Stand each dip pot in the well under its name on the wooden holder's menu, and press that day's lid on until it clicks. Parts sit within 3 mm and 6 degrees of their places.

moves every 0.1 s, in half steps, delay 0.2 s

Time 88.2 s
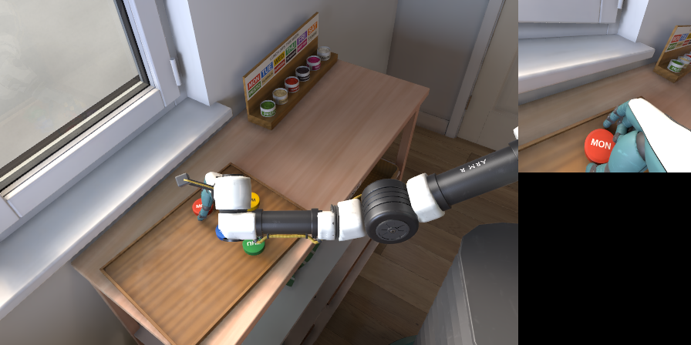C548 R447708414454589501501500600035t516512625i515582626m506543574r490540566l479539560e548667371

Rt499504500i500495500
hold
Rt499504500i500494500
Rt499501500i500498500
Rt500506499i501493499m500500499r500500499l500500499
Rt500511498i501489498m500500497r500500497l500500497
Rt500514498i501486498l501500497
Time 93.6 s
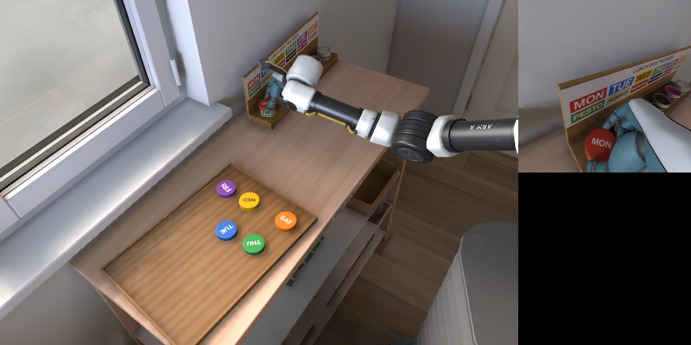C548 R490697498454589500500500600033t516514624i515579626m506545563r490543556l478542551e575669423

R503476478t499496500i500505500m500498507r500499503l500499503
R502484459m500498508r500498507l501498506
R501494452m500500506r500499503l500499504
R502502459m500501505r500500502l500500503
R501508474r500500502l500500502
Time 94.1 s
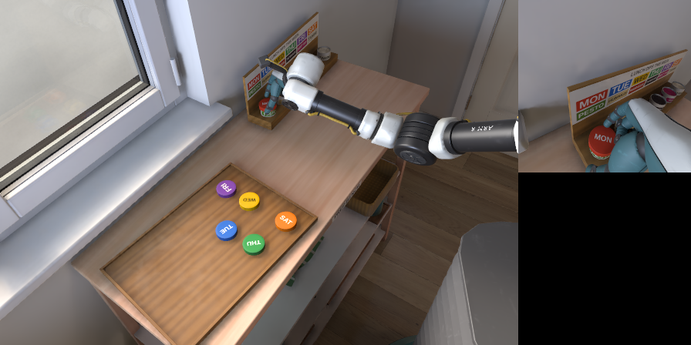C548 R490693492454589501500499600040t515508624i515585626m506542571r490541562l479540556e577672422

R501512492
R503518498
R505528496r500500502l501500501
R504538495r500500502
R502546496r500500502
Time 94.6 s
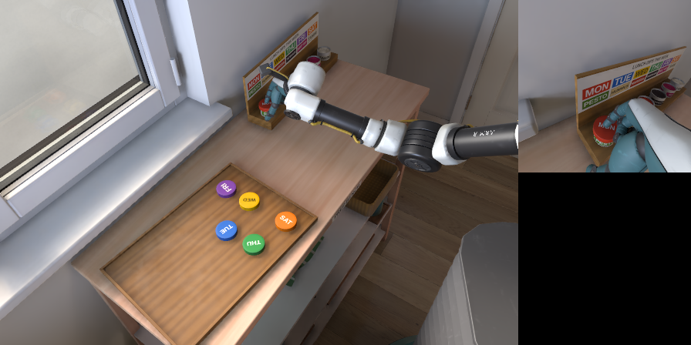C548 R490695489453588502500498600041t515508624i516584626m506543574r490541563l478540558e578674420

R502546496i498500500l500499501
hold
hold
hold
R496512498t500496500i496504500
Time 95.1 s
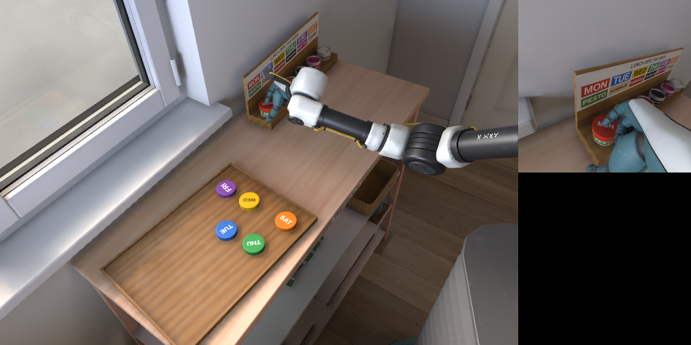C548 R491696489452588505500494600041t515508624i518585625m506543574r490541566l478539560e580676420

R494484495i495505500
R482472469489496496500t500497500i495505500
R472468436494492499500i497504500
R466474411497490500500i501500500
R464480405500490500500
R462488409500490500500i502498500
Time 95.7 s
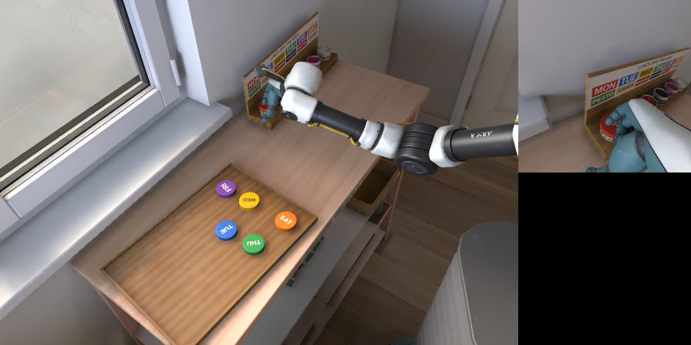C548 R487693483454589499497499600047t515505624i513590625m506544574r490541566l478539560e576675418

R461494410498490501500
R461498410498490501500
R462502409500490500500
R463510410500490500500
R463518410500490500500
